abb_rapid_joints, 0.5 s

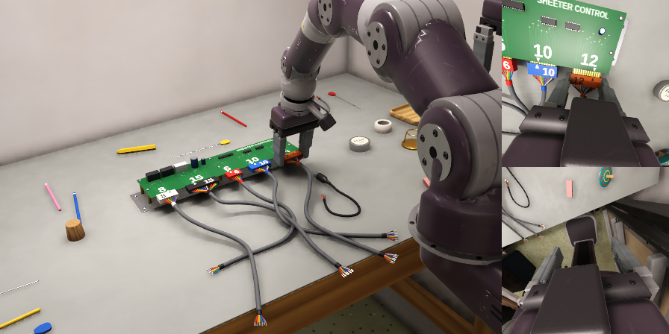R joints -18 -3 13 118 0 52 18, 336 -98 273, 0 0 -100, 0 -100 0, 94. L joints -3 61 11 59 -5 37 16, 632 172 44, 20 4 -98, 17 -98 -1, 55. Torso joints 755. Base. Camera -337 560 585, 84 -25 -48, -32 -94 -7
T_ROB_R: MoveAbsJ [-18.3,-3.0,13.3,117.7,0.0,51.9,18.3], vmax, fine, tool0;
T_ROB_R: g_MoveTo 94.0;
T_ROB_L: MoveAbsJ [-2.8,61.5,11.4,58.6,-4.8,37.3,16.4], vmax, fine, tool0;
T_ROB_L: g_MoveTo 54.9;
Set_torso [754.5];
Set_base [0.0,0.0,0.0];

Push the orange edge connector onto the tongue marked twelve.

T_ROB_R: MoveAbsJ [-18.2,-2.4,13.3,117.2,0.0,52.1,18.2], vmax, fine, tool0;
T_ROB_L: MoveAbsJ [-2.3,66.2,8.8,52.8,-4.5,39.7,15.4], vmax, fine, tool0;
T_ROB_L: g_MoveTo 45.0;
Set_base [-0.1,-0.1,0.0];
